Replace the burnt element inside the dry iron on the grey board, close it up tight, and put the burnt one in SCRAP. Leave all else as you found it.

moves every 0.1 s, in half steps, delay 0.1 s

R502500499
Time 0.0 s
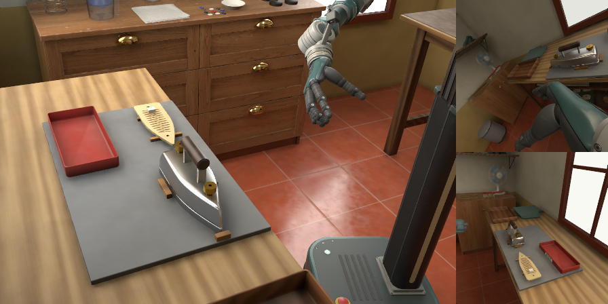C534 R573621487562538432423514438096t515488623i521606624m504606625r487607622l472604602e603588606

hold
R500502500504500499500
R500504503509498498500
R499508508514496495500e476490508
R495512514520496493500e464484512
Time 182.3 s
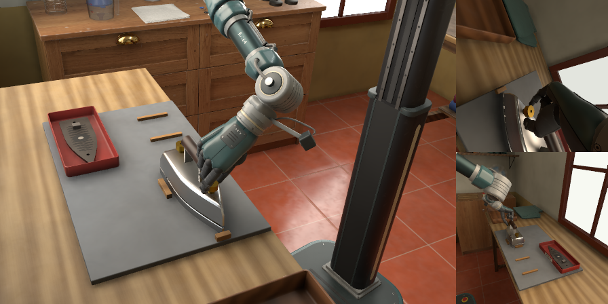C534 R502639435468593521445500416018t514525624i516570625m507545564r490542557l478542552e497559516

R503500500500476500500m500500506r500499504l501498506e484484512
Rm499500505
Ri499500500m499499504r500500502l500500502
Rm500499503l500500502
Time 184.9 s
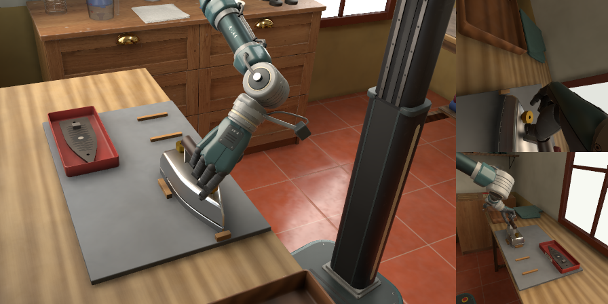C534 R501640431466593515459500409027t510516624i515573625m506543574r490540566l478540559e497558514

R505498469t508504500
R487498472t506507500e503492478
R475498479t503509499
R464498492t500510499
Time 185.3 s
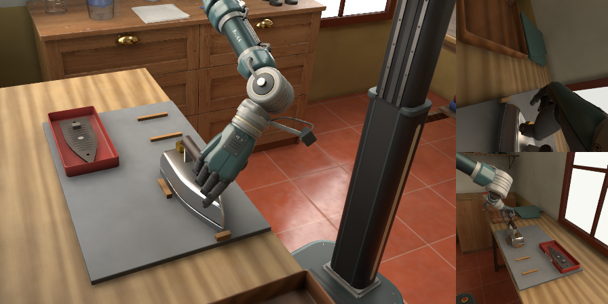C534 R501640426466593515459500409028t522515625i515573625m506543574r490540566l478540559e498557510

R461500504t496511499
R464498522t492509499
R474500536t490503500
R497502540t488496500
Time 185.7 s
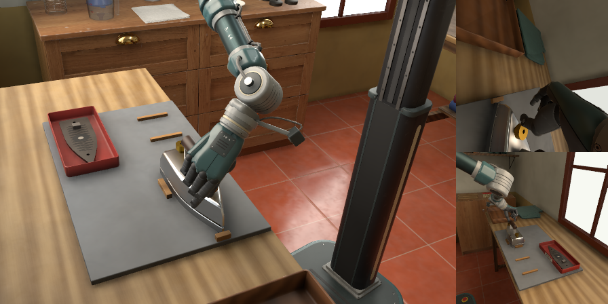C534 R495639427466593515459500409009t521534622i515573625m506543574r490540566l478540559e496556513

R518504534t490489501
R534504520t494486502
R536502506t499485502e505504494
R533502491t503488502e507502482
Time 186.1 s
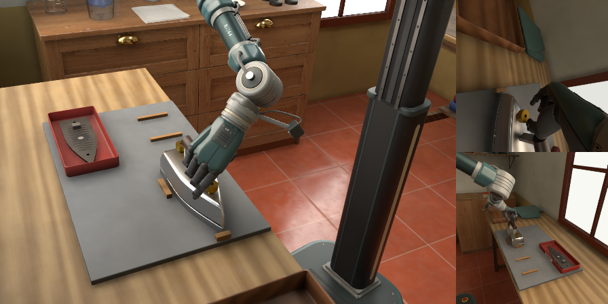C534 R499640433466593515459500409021t507522623i515573625m506543574r490540566l478540559e496557516

R526500481t506493501
R513500473t505498501
R500498470t505502501
R487498475t504505500
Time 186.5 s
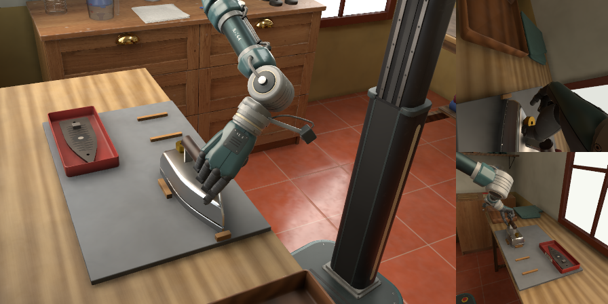C534 R502640428466593515459500409033t514511625i515573625m506543574r490540566l478540559e498558511

R477498482t503509500
R467500492t500513499
R461500504t496516499
R461502521t492517499
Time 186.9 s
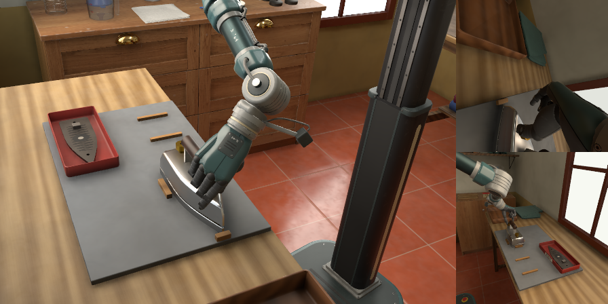C534 R499640425467593515459500409030t527513625i515573625m506543574r490540566l478540559e498557510

R466502535t490515499
R484502542t486508499e484494529
R507504540t485496500e491498522
R526506528t484488502e498504511
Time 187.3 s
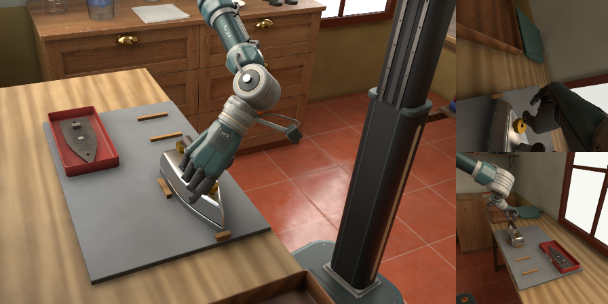C534 R496639430466593515458499409003t517540620i515573625m506543574r490540566l478540559e495556515

R535506514t490482503
R537504500t496480503
R532504486t502482503
R522504476t507487502
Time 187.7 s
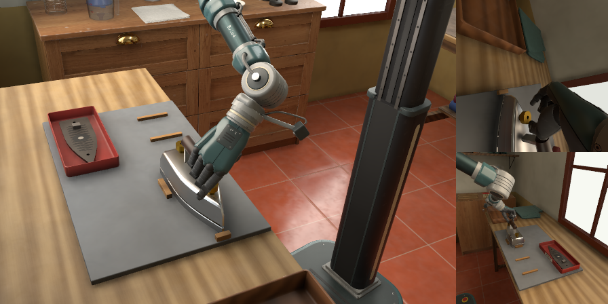C534 R501640431466593515459500409024t501520622i515573625m506543574r490540566l478540559e496557514

R507504470t512494502
R493502473t516501502
R480502480t518508502
R471504491t519517502
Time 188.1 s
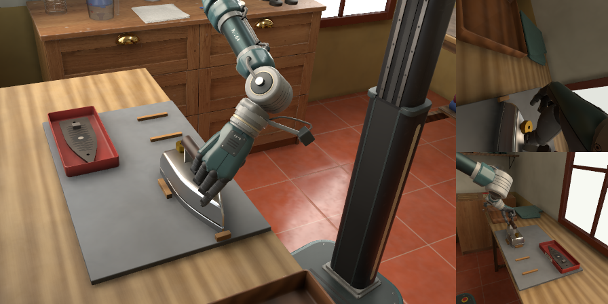C534 R500639427466593516459501409043t506500623i515573625m506543574r490540566l478540559e498557510

R467506499t518524501
R471508511t515530500e489492518
R478510524t511535498
R498502521t506536497
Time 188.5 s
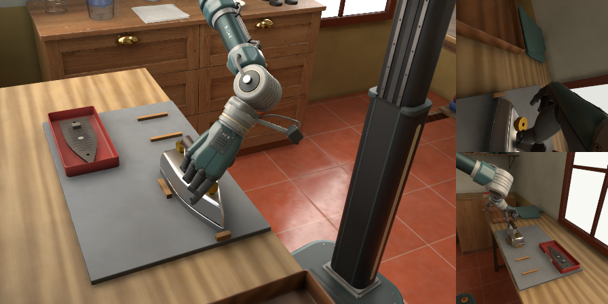C534 R495640430466593516459501409035t519509625i515573625m506543574r490540566l478540559e496556513

R521502519t505532495
R541498519t504521495
R549496519t505515496
R542496509t507507498
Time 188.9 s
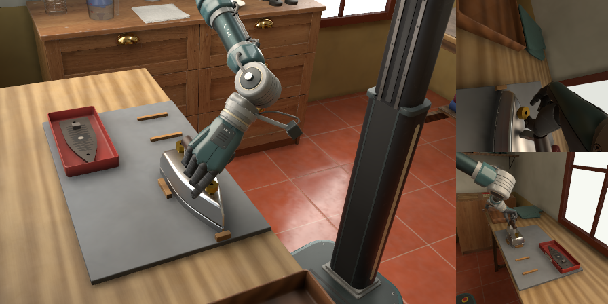C534 R498641435466593516459500409010t515533622i515573625m506543574r490540566l478540559e495557518

R527496500t508504499
Rt506503499
Rt503501500
Rt501499500
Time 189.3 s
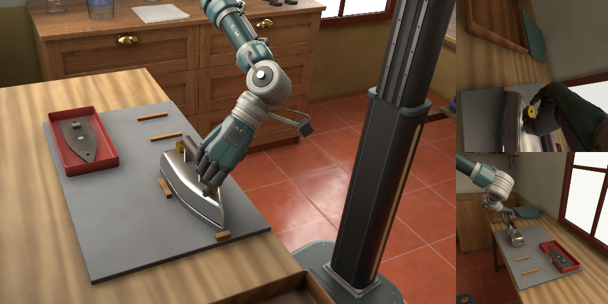C534 R502640435466593515459500409012t521531623i515573625m506543574r490540566l478540559e496558518

Rt499497500
Rt498496500
Rt497495501
Rt496494501
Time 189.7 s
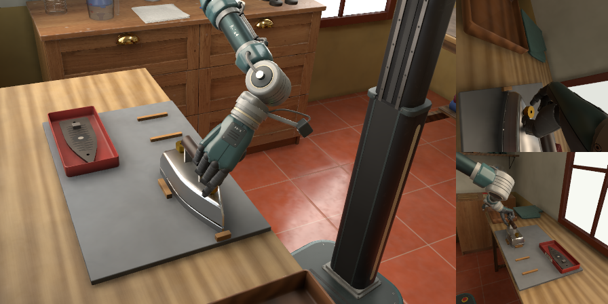C534 R502640435466593515459500409016t519527623i515573625m506543574r490540566l478540559e496558518

Rt496495501
Rt497496501
R504500502
hold
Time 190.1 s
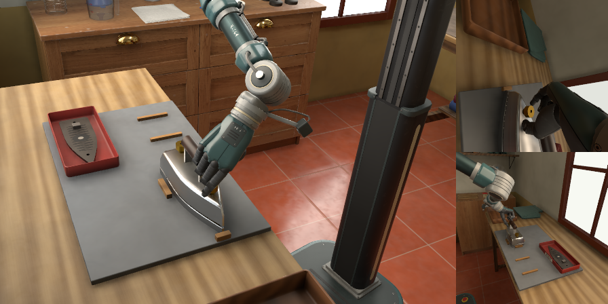C534 R502640435466593515459500409022t515521625i515573625m506543574r490540566l478540559e496558518

hold
hold
R496500488
R495500476
R505500474e507498472
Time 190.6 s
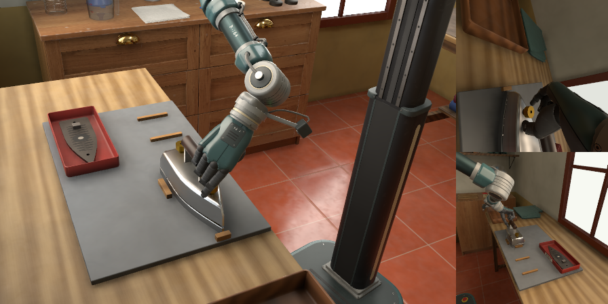C534 R501640433466593515459500409022t515521625i515573625m506543574r490540566l478540559e496558516

R515500477
R513498473t501503499
R503498470t501505499
R488498474t501507499
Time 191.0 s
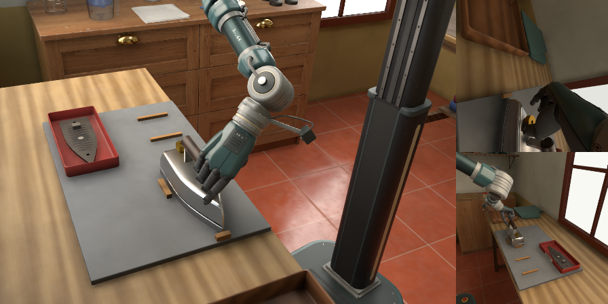C534 R503641428466593515459500409028t515515625i515573625m506543574r490540566l478540559e498558512

R476498481t500509499
R465498493t498511499
R459500505t494512498
R461500521t490512498
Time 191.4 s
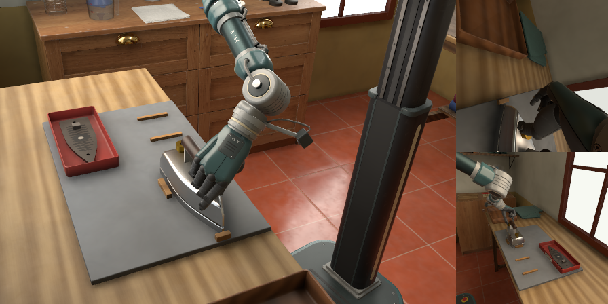C534 R499640425467593515459500409022t526522624i515573625m506543574r490540566l478540559e498557511

R469500535
R492502543t486497500e486494528
R518504539t490491502e493498520
R533502521t495488502
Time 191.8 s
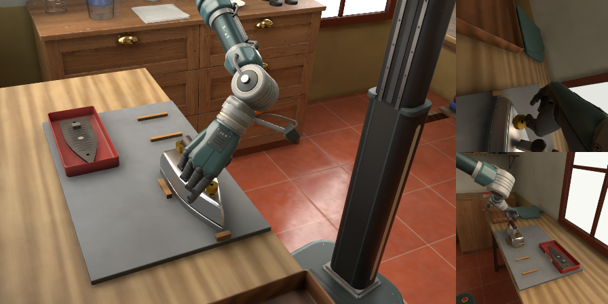C534 R496640432466593515458500409011t510532622i515573625m506543574r490540566l478540559e495556516

R535502504t499488502
R532500489t502491502
R526500481t505495501
R514500475t506498501
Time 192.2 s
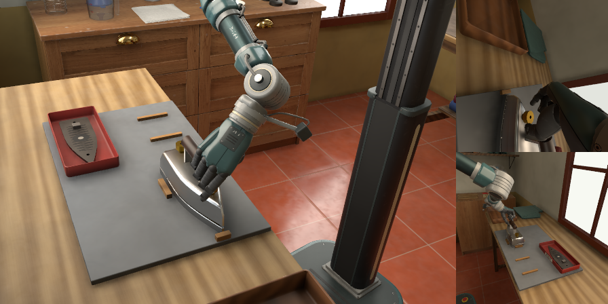C534 R502640431466593515459500409027t507516624i515573625m506543574r490540566l478540559e497558514

R504500472t508502501
R491498474t508506500
R477498479t506510500
R467500492t503513499
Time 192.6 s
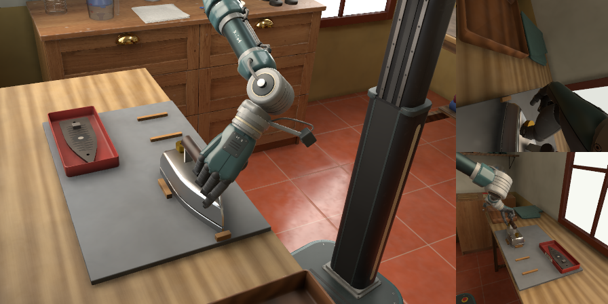C534 R501640426466593515459500409033t518510625i515573625m506543574r490540566l478540559e498558511

R461502504t499515499
R461502521t494516498e483488520
R468502534t492515498
R481502539t487512499
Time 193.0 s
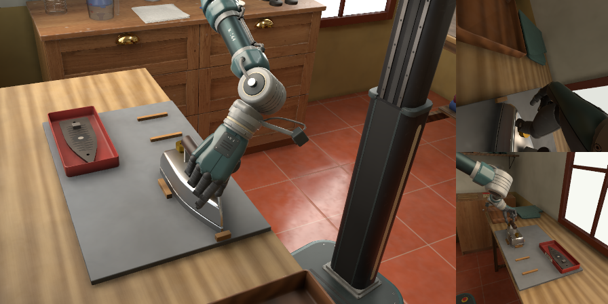C534 R498640428467593515459500409017t529526623i515573625m506543574r490540566l478540559e496557513

R503500535t485503500
R513500525t483500501
R516500515t482496501
R516498515t482497499
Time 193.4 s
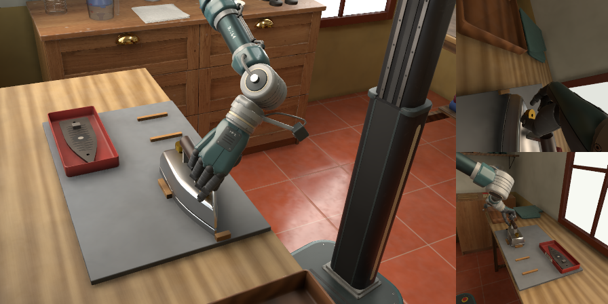C534 R500641432466593515459500409016t516528624i515573625m506543574r490540566l478540559e496558516

R515498521t488497499
R512498516t501495500
Rt508495501i500499500
R504500502t508497501
